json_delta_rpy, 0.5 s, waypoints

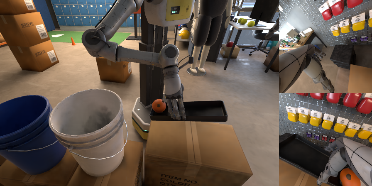R 542 -357 833, 29 24 -93, 63 -77 0, 95, tips 9 -8 134, 25 104 137, 7 103 136, -11 103 131. L 680 -52 1096, 0 0 -100, -100 0 0, 104, tips 9 10 133, 25 -112 135, 6 -113 135, -11 -113 131. Camera 808 -735 1231, -68 43 -59, 54 84 -2

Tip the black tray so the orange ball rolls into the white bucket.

{"right": {"position": {"x": -12.9, "y": -82.8, "z": 97.7}, "rotation": {"roll": 5.6, "pitch": -5.4, "yaw": -4.8}, "grip": 0.77, "thumb": {"thumb_x": -2.9, "thumb_y": 39.0, "thumb_z": 2.3}, "index": {"index_x": -1.6, "index_y": -14.4, "index_z": 2.3}, "middle": {"middle_x": -0.6, "middle_y": -11.9, "middle_z": -1.4}, "ring": {"ring_x": 0.0, "ring_y": -7.0, "ring_z": 1.0}}, "left": {"position": {"x": -0.3, "y": 0.1, "z": 0.0}, "rotation": {"roll": 0.0, "pitch": -0.1, "yaw": 0.0}}}
